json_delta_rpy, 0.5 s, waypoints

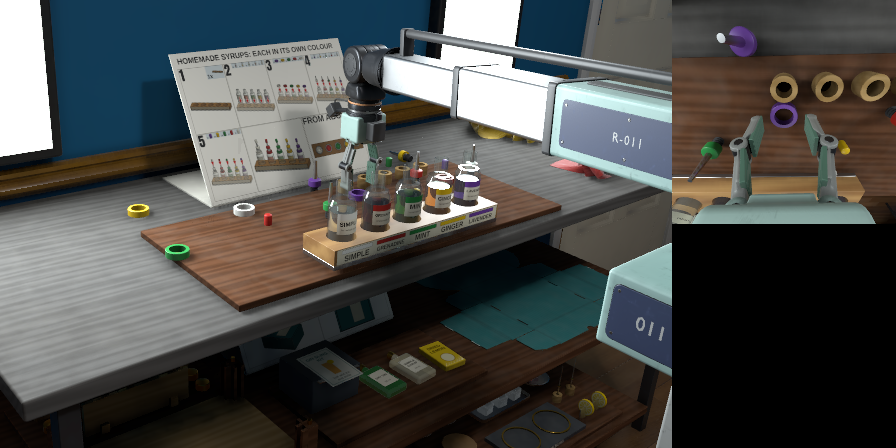R -115 -824 50, 0 0 -100, -100 0 0, 53. Base. Camera 900 277 588, -60 -69 -39, -77 64 5

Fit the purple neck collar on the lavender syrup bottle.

{"arm": {"position": {"x": 0.0, "y": -0.1, "z": -20.2}}, "base": {"forward": -0.3, "left": 0.0, "turn_left": 0.0}}
